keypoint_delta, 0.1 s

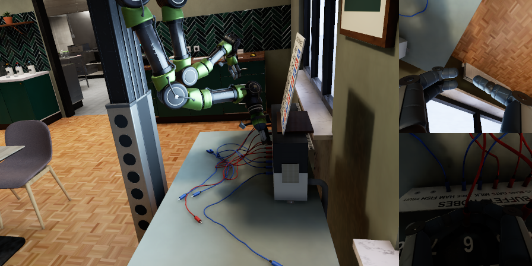R 228 530 1141, 26 97 -1, 16 -3 99, 4, tips 0 -10 127, 12 10 130, -12 12 130. L 178 359 1755, 15 99 2, -27 2 96, 24, tips 0 21 130, 12 -20 130, -12 -20 130. Base. Camera 679, -4 36 93, 99 11 0

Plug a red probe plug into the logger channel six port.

R501501501499500494500499505t500494501i500507500m500504500 L500500500499500504501500496t500500500i500501500m500500500 B500500500
